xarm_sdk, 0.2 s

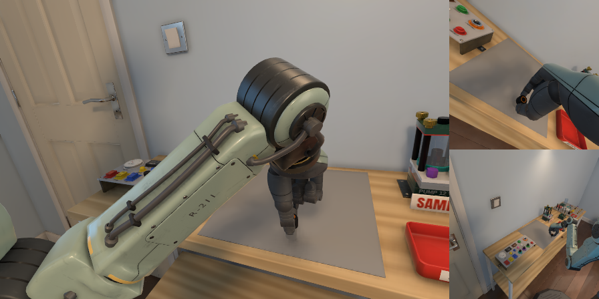R 542 -126 56, 0 0 -100, 91 42 0, 9, tips 20 36 148, 22 74 150, 8 52 79, -13 49 71. Camera 244 -345 333, 57 74 -35, 76 -64 -12
arm.set_servo_cartesian([541.9, -125.8, 55.7, 179.9, 0.3, 114.8])
arm.set_gripper_position(63)
arm.move_thumb(19.7, 35.8, 148.5)
arm.move_index(21.6, 74.5, 150.0)
arm.move_middle(8.2, 52.4, 78.9)
arm.move_ring(-13.3, 49.3, 70.6)

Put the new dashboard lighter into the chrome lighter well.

arm.set_servo_cartesian([542.3, -117.1, 91.4, 180.0, 0.2, 114.9])
arm.set_gripper_position(0)
arm.move_thumb(20.7, 48.3, 145.4)
arm.move_index(22.8, 63.1, 147.0)
arm.move_middle(8.2, 53.0, 76.7)
arm.move_ring(-13.3, 49.7, 68.5)
